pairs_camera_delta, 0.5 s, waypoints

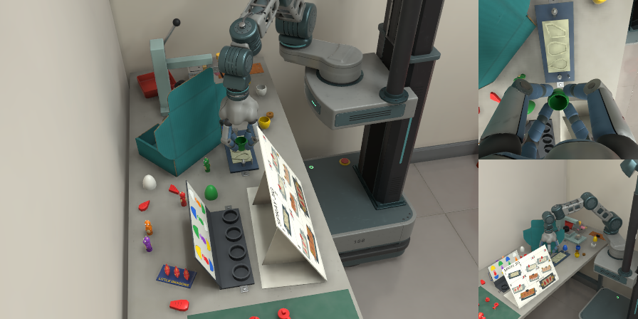R 5 -52 1415, 5 74 67, 76 41 -51, 33, tips 0 -26 157, 26 0 157, 0 26 157, -26 0 157. Base. Camera 1026, -4 -74 -67

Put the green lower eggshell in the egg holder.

position x=-42 y=+65 z=-69 rotation rx=-0.1 ry=-2.6 rz=-1.5 grip=-15 thumb thumb_x=+0 thumb_y=+8 thumb_z=-3 index index_x=-11 index_y=+0 index_z=-5 middle middle_x=+0 middle_y=-12 middle_z=-5 ring ring_x=+11 ring_y=+0 ring_z=-5 | base forward=+0 left=+0 turn_left=+0.0
